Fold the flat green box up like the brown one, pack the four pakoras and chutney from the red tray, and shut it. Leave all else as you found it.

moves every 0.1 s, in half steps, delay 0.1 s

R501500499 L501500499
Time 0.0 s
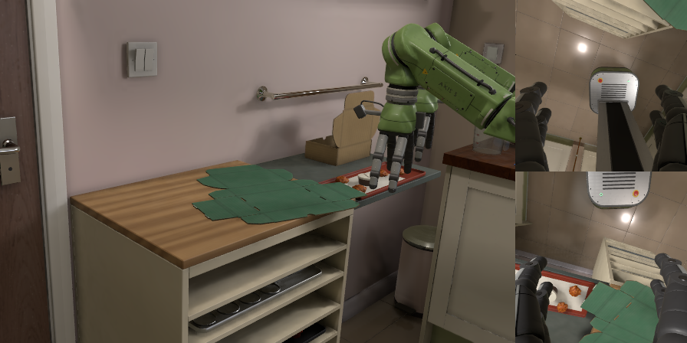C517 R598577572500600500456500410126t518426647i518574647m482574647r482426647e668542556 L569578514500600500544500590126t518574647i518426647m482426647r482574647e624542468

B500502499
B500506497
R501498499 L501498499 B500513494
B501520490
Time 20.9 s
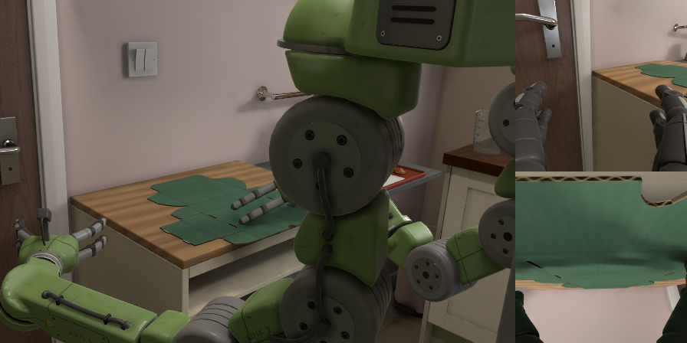C517 R506610547444568548434499425126t519398626i518599631m482602629r482398629e582603463 L410605487484503599599500516126t518574647i518426647m482426647r482574647e490599394

R435528432501470499500t501503501i500508492
R435528435500472497500i500509492
R436528437500472497500
R441526441500474500500i500508493
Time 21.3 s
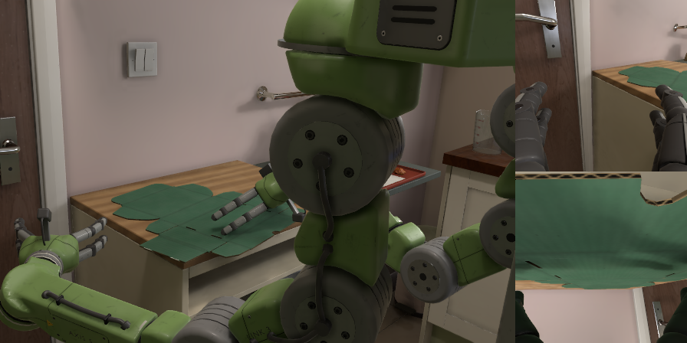C517 R491610533436568535452500412126t519400627i518602629m482602629r482398629e578603461 L410605487484503599599500516126t518574647i518426647m482426647r482574647e490599394

R446526446500478500500
R452526452500480500500
R459526459499482501500i500506494
R475526471t501500501
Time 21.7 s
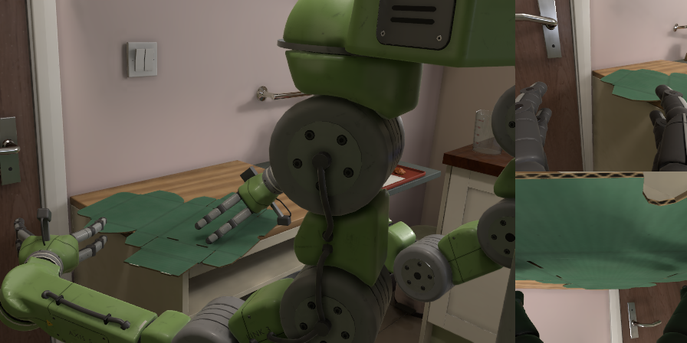C517 R482610525432568528463500407126t519400627i518603628m482602629r482398629e576602461 L410605487484503599599500516126t518574647i518426647m482426647r482574647e490599394

R487526482
hold
hold
L499528501
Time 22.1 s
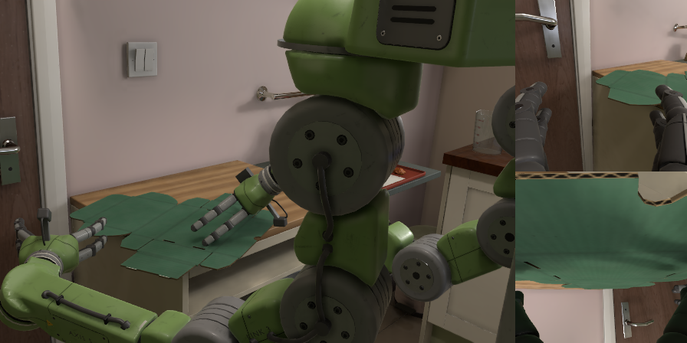C517 R481610523431568526465500406126t518398627i518602629m482602629r482398629e575602461 L410605487484503599599501516126t518574647i518426647m482426647r482574647e490599394

L500556506499498499500
L500562511500496497500
Rt502503502 L499556518
L494550538
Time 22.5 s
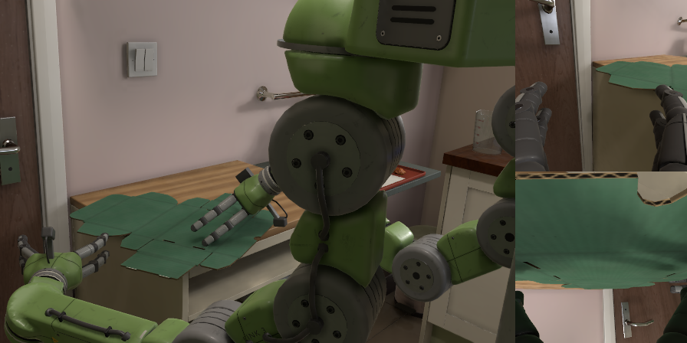C517 R481610523431568525465500406126t518398626i518602629m482602629r482398629e575602461 L410616489482504598598500518126t518574647i518426647m482426647r482574647e490601395

Ri500507493 L489542558
L485524568
Rt502504502 L485508571
L485500577
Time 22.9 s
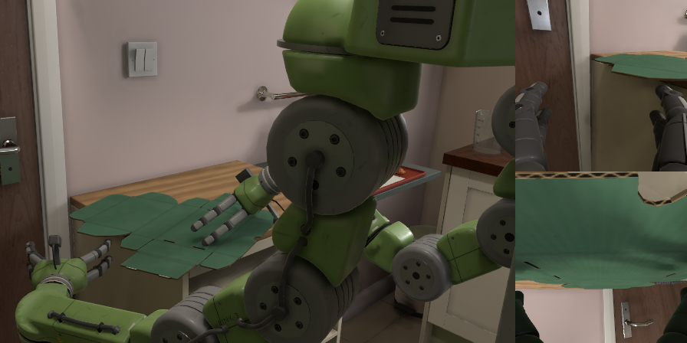C517 R481610523431568526465500406126t518398627i518602629m482602629r482398629e575602461 L408623504482503598598500518126t518574647i518426647m482426647r482574647e482598404

L485496574t500499500i500501500m500501500r500499500
L488480547
Ri500507493 L495464514
L501450499500502500500
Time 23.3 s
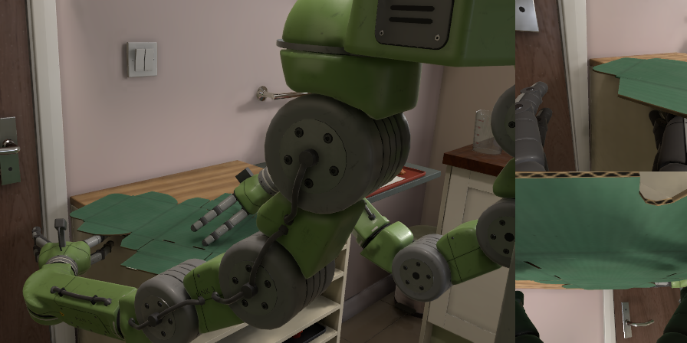C517 R481610523431568526465500406126t518399627i518602628m482602629r482398629e575602461 L406620515482504598598500518126t518573647i518427647m482427647r482573647e477594411

Rt502504502 L504438498501508501500
L510430498503510500500
L516428498501510499500
L525432497499512499500
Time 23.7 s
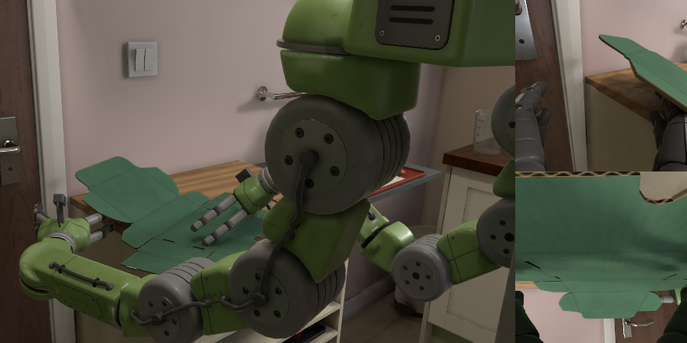C517 R481610523431568526465500406126t518399627i518603628m482602629r482398629e575602461 L409605514488503599599500512126t518573647i518427647m482427647r482573647e479593409

L532438495493516499500
L542442490491520497500
L549446489490520499500
R497524492502498507500e506510494 L556448487486518500500e517478491
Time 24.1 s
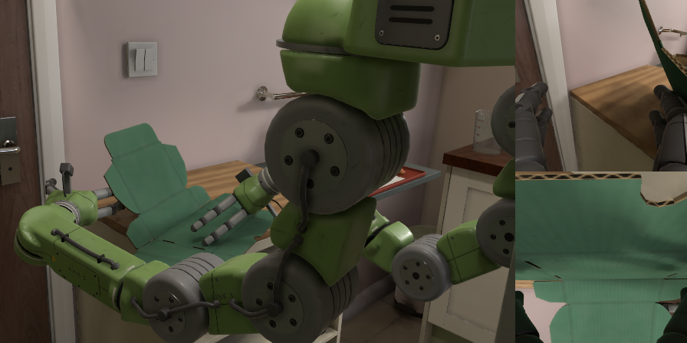C517 R481610523431568526465500406126t518399627i518603628m482602629r482398629e575602461 L416593513500507600600500500126t518572647i518427647m482427647r482573647e480590408

R498524490505498515500e526528478 L560448486482516499500
R501526490506498520500e532530475 L565454484479514499500t501502499
R503526489505498518500t502503502i500506494e533526474 L566462486480514500500
R503528489506498517500e532522472 L561472489479512502500
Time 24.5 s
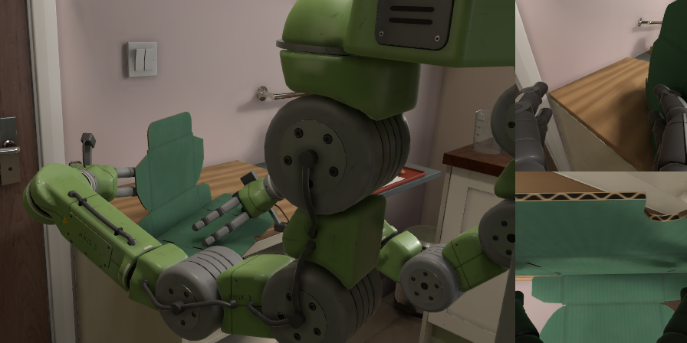C517 R481610523424559528465500406126t518399627i518603628m482602629r482398629e579605458 L430583510510521597599500490126t519573647i518427647m482427647r482572647e485587406

R504528490506498517500e533522471 L556484490476510502500
R504528490506498517500e532520472 L555490492476510502500t499499500r500503499
R504530490508498518500e533518471 L554494493479508502500
R505530489508498518500 L552506494477508503500r500504498
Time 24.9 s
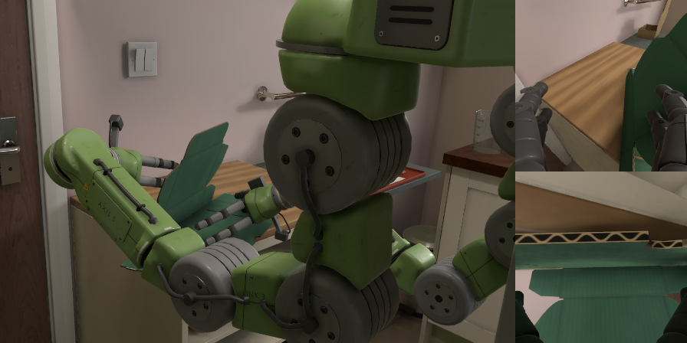C517 R482609523416545531465500406126t518399627i518602628m482602629r482398629e585609453 L444580507516539591598500483126t518573646i518427647m482427647r482570648e490583405

R505532489506498514500 L551518493477508503500r500505498
R504532490503500508500t504503502 L549530492477508503500
L546538489477508503500r500506498
L528526494
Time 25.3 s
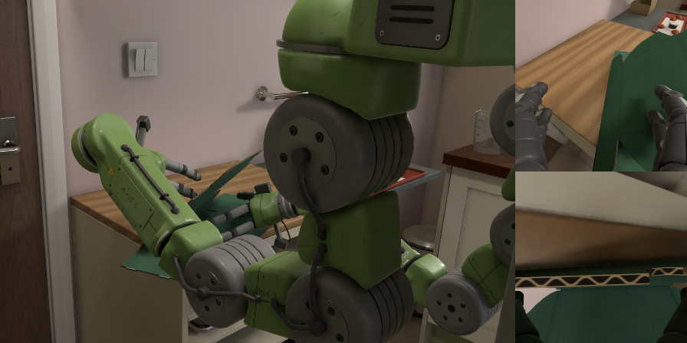C517 R482609522412536532465499406126t517399627i518602629m482602629r482398629e588611450 L455586505519554582597500477126t518573646i518427647m482427647r482572647e495582405

Rt505503502 L508510497r500505498
hold
Rt506502502i500507493 Lr500505498
L494496500
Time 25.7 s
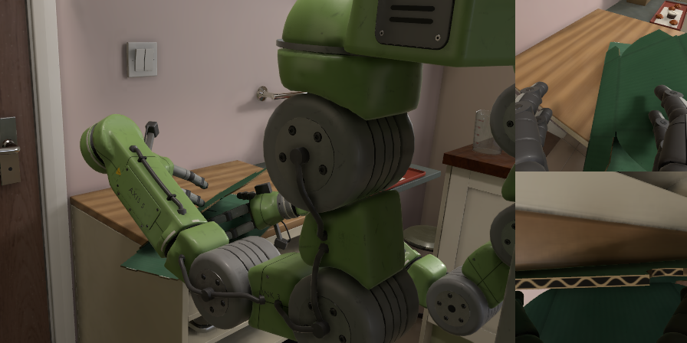C517 R482609522412536532465499406126t517399627i518602629m482602629r482398629e588611450 L456588505520556581597499477126t518573646i518427647m482427647r482573647e495582405

L473480505511504497500
Rt506503502 L449464513525506494500
L434466517532506492500r500502499
L426482520532506492500r500501500
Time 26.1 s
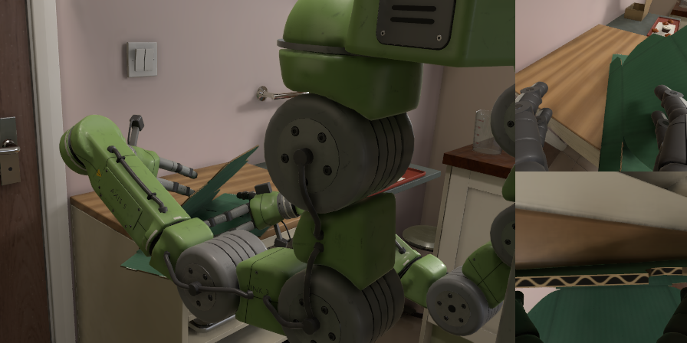C517 R482608522412536532466500406126t518399627i518602629m482602629r482398629e588611450 L449582507524545586596499474126t518573646i518427647m482427647r482576645e491581406

L414506526534506491500r500499500
Ri500508493 L407528531535504489500r500499501
Ri500508492 L414538529537504491500r500498501
L428536520534504491500r500498501
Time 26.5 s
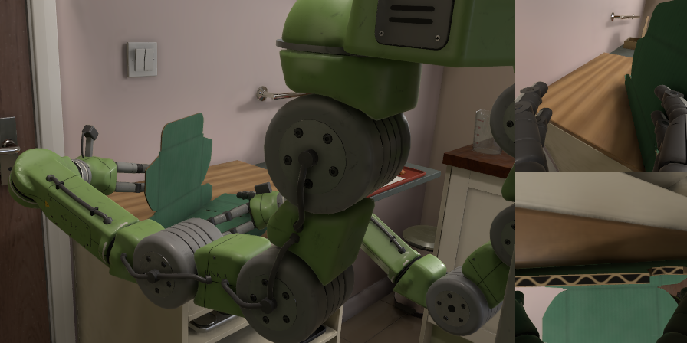C517 R482608522412536532466500406126t518399627i518602629m482602629r482398629e588611450 L431584513531520593595499468126t518573646i518427647m482427647r482576646e477579411

R503534491 L456522500521502495500
Rt506502501 L477508478507498498500
Ri500507491 L485502455r500499500
Ri500507491 L479500435
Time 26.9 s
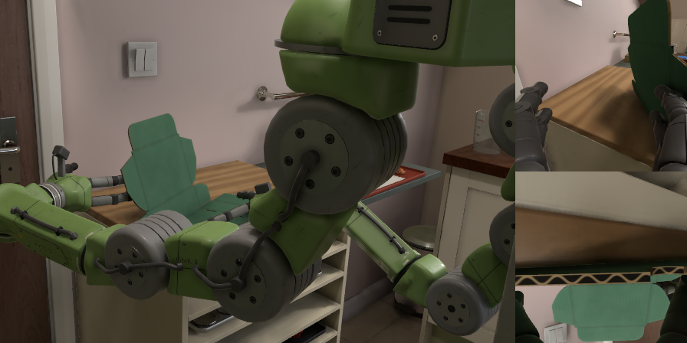C517 R482608522412536532466500406126t518399627i518602630m482602629r482398629e588611450 L422587512533507594594499467126t518573646i518427647m482427647r482574647e467578414

Ri500507490 L471500420
Ri500507490 L468502417
Ri500506489 L479500447
Ri500507488 L494500483
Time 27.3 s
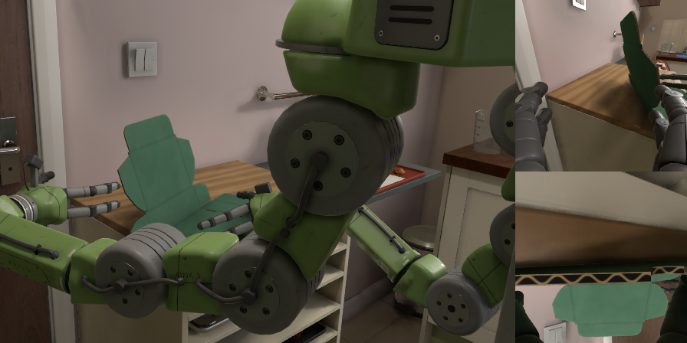C517 R482608522412536532466500406126t519399627i518602630m482602629r482398629e588611450 L416587495532507594595500468126t518572646i518427647m482427647r482573647e466580406

Ri500509486
Ri500510484
Ri500510484
Rt505502501i500510484
Ri500510484 L499502501
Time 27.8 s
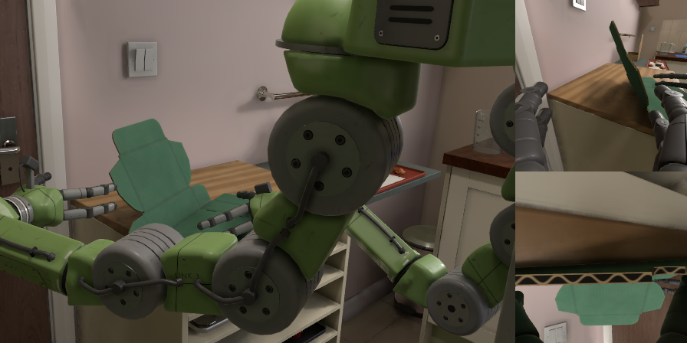C517 R482608522413536532466500406126t519399627i518603629m482602629r482398629e588611450 L416587495533507594594499467126t518572646i518427647m482427647r482573647e466580405

Rt504502501i500510484
Ri500509484
Rt504501501i500509485
Ri500509485
Ri500509485
R500522492i500509485 L514502497500502500500
R498500493i500509485 L539502491503504500500
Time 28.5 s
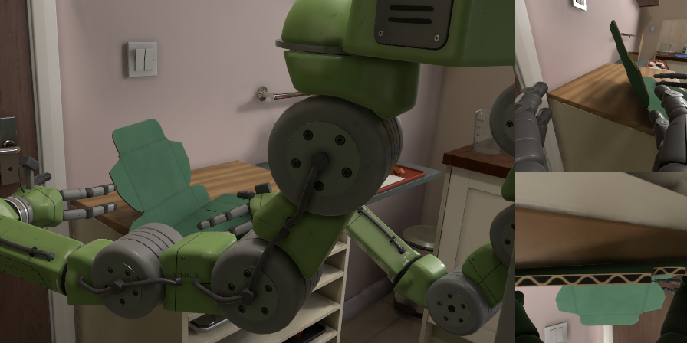C517 R482608522413536532465500406126t519399627i518603629m482602629r482398629e588611450 L416588495533507594594499467126t518572646i518427647m482427647r482573647e466579405

R494488494496498490500i500509485 L558504486504504498500t500501500
R493486499491500480500i500506488 L565502481504506498500
R492490506487500471500t500501501i500496503 L566502480504506498500
R490494510488500466500t497499500i500493507 L565506481503506500500
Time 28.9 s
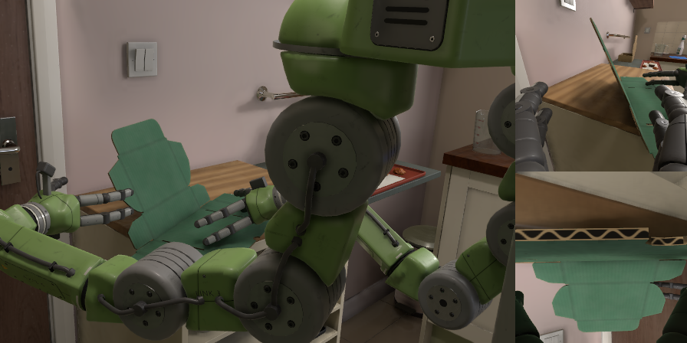C517 R481607522416545530466500406126t523400628i518610621m482602629r482398629e585609453 L426589492535505593594499465126t518573646i518427647m482427647r482573647e474585402

R492496514488502466500t496499499i500493506 L562508481503506500500i500499500m500499500
R493496519486502465500i500498502 L560506480504506498500
R491496521488500464500i500501498 L560508480504506498500
R489498523488500464500 L560508480504508498500
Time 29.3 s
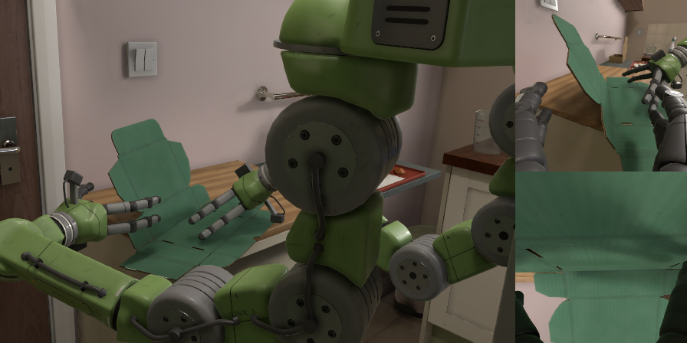C517 R479607525431567525465499406126t519399627i518600632m482602629r482398629e573601463 L439590488538503592592500462126t518574646i518426647m482426647r482573647e485591397

R491500527486502465500 L559508479504508498500r500501500
R491502530488502466500 L557508477504506498500
R491502533489500465500 L557510477503508500500
R488504536489500465500 L557510477500512500500
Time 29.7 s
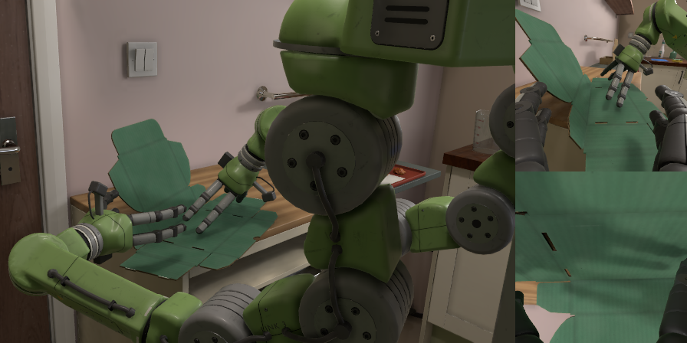C517 R477608531451585518464499407126t519399627i518598633m482602629r482398629e560589474 L452592483542500591591500458126t518574646i518426647m482426647r482574646e495594393

R488506538488502466500 L556510476500516500500
R487508540488502466500 L556512476501516499500
R492514531491500472500 L555514475501516499500
R499524513 L555514475500516500500
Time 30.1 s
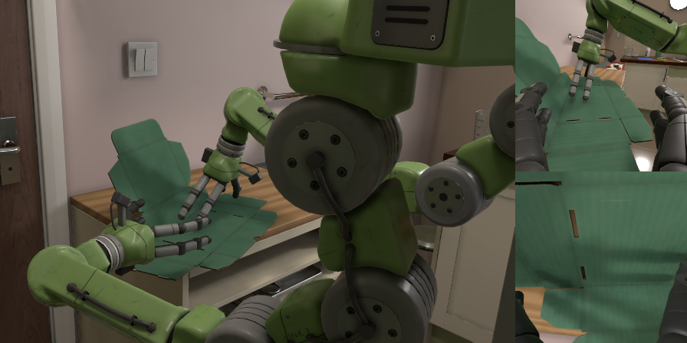C517 R474610539475596509464499407126t519399627i518598633m482602629r482398629e547570485 L464594478550500587587499450126t518574646i518426647m482426647r482574646e502596390

R501532501 L553514473500516500500
R504536498i500504496 L554514472500514500500
R504538496i500502497 L542514479500512500500
Ri500501497 L518508492
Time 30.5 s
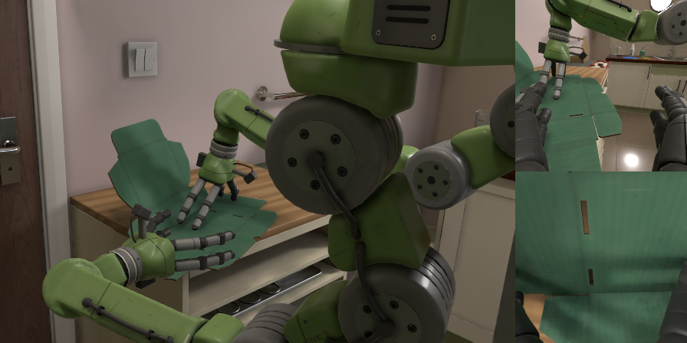C517 R474614542480598507464499407126t518399627i518602630m482602629r482398629e544566488 L476597472559500581581499441126t518574646i518426647m482426647r482574646e508597387

R503536494i500500497
Ri500500496
Rt501499500i500501495
Ri500503493
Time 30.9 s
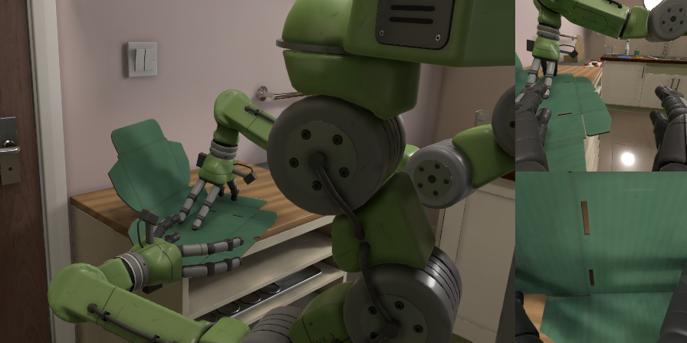C517 R474614542481598507464499407126t518399627i518603629m482602629r482398629e544566488 L478598471561500579579499439126t518574646i518426647m482426647r482574646e509597387

R506536494500500500500i500505490 L501500501
R511536497496506502500i500507488e507526493 L510502501500502500500e503492500
R520534500493514502500t501500500i500508486e516530501 L517504502500506500500
R528534502492520503500i500508486e523530497 L523504505500508500500e500502500
R537532505492524503500t504501501i500506489 L527506506500508500500
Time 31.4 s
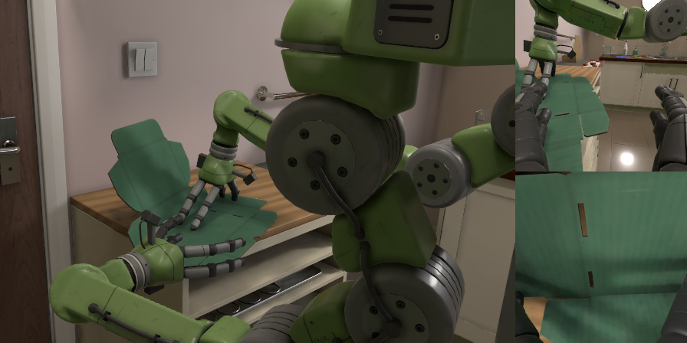C517 R474614541481598508461500408126t515398626i518607625m482602629r482398629e544567488 L480599470563500578578500437126t518574646i518426647m482426647r482574646e509596387

R545530505490528504500i500504491 L527504506500506500500
R548528504489532506500t506502501i500499497 L527504506500506500500
R547528503487534505500t507502501i500498497 L526504505499506501500
R544528503487534505500i500498497 L524504504499508501500
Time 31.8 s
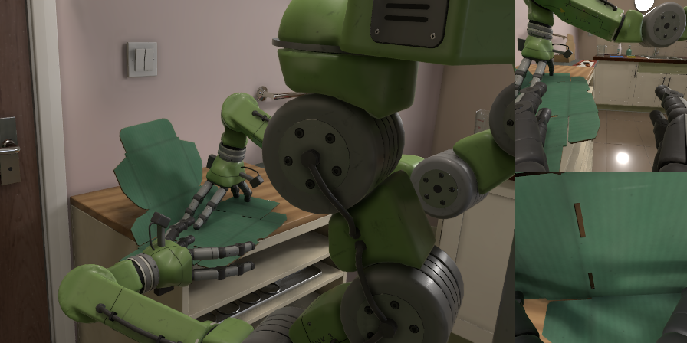C517 R481615543483598512447501415126t514398626i518611620m482603628r482398629e548571486 L485600471567499574574499433126t518574646i518426647m482426647r482574646e510597387

R541528500489534506500t508502501i500499496 L523504505500508500500
R542528499489534506500t508502501i500500495 L524506506500506500500
R540528499489534506500t509502501i500501494 L526506505500506500500
R538528498489532506500t509502501i500501494 L527504504500508500500
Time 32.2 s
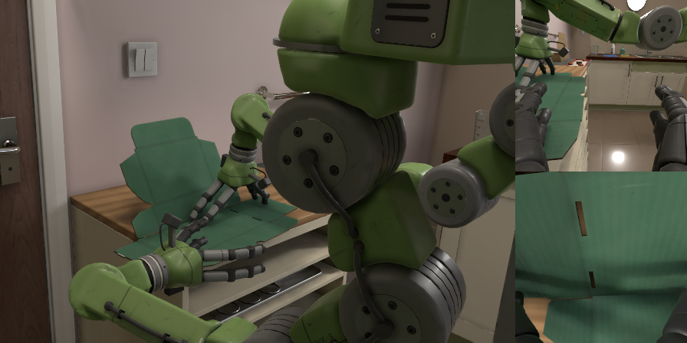C517 R488615544487598515431502427126t515399627i518610621m482603628r482398629e551574484 L490601472571500571571499429126t518574646i518426647m482426647r482574646e511597387

R534528496490528507500t509502501i500502493m500499501 L526504505500508500500
R528528496492524509500t509502501i500502493 L523506505500506500500
R520528497495518509500i500502492 L523506505501506501500
R513528495499512507500i500502493 L524504504500506500500
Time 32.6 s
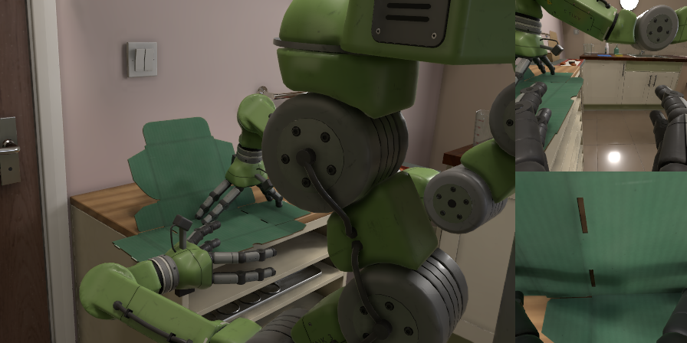C517 R493615544490598517422502438126t519399627i518611620m482603628r482398629e553576483 L495603473574500567567499426126t518574646i518426647m482426647r482574646e512597387

Ri500501494m500498502 L516502504500504500500
Ri500501494m500497502
Rt505502501i500501494
Ri500501494
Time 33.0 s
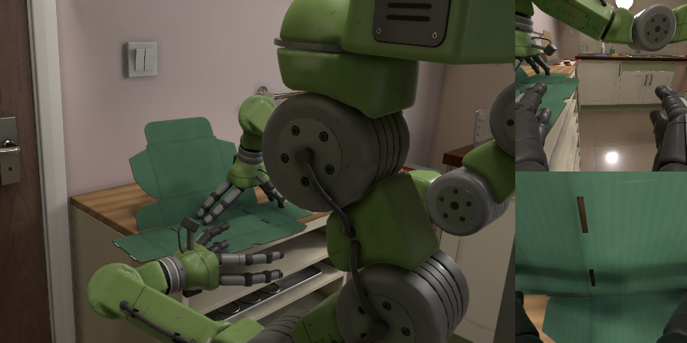C517 R493615544490598518421503439126t520399627i518612619m482603628r482398629e554577482 L498603473576499565565500424126t518574646i518426647m482426647r482574646e512598387

Rt504502501i500501494m500497502 L503498500
R510528498492510509500i500501494
R508528500489512512500t503502501i500501494
R508528500490514510500i500496502
R507530501i500492507
